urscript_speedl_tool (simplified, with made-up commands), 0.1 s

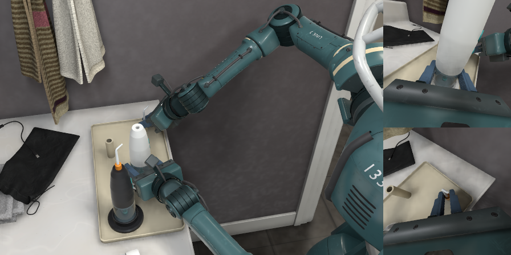R -120 974 987, -64 71 31, 44 0 90, 14. L -121 955 819, -53 30 79, 83 1 56, 51. Base. Camera 1012, 1 71 70, 100 -1 0

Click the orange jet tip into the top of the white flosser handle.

right: speedl(in_tool([0.056, -0.001, -0.057, 0.00, 0.00, 0.00]), a=5)
right: rq_move(255)
left: speedl(in_tool([0.000, 0.000, 0.000, 0.00, 0.00, 0.00]), a=5)
left: rq_move(150)
set_base([0.000, 0.000, 0.00])
